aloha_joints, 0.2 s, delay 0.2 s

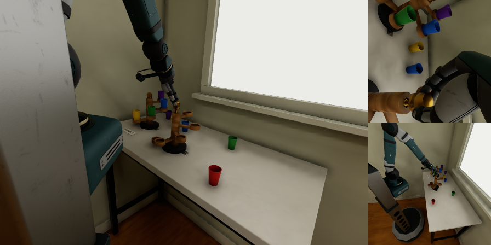R joints 26 10 136 -9 -38, 469 -207 207, 1 -42 -91, 100 7 -2, 21, tips 15 26 124, 21 62 125, 4 61 126. Torso joints 667. Base. Camera -238 -230 367, 94 -3 -33, -1 -100 6
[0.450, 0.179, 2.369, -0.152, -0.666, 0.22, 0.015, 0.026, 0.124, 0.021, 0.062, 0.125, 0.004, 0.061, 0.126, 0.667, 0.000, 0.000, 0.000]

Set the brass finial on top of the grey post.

[0.449, 0.207, 2.377, -0.188, -0.665, 0.07, 0.015, 0.046, 0.118, 0.021, 0.050, 0.121, 0.005, 0.054, 0.123, 0.667, 0.000, 0.000, 0.000]
